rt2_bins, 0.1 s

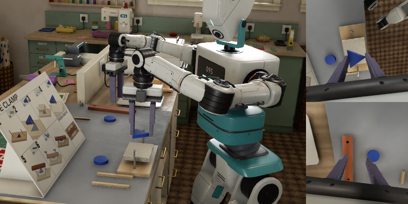R 402 -356 114, 0 1 -100, 67 74 1, 59. L 451 97 146, 0 0 -100, -87 49 0, 53. Base. Camera 923 1342 732, -36 -87 -34, -93 37 3

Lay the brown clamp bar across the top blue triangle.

0 127 120 122 128 128 133 137 128 128 128 128 128 128 162 128 128 128
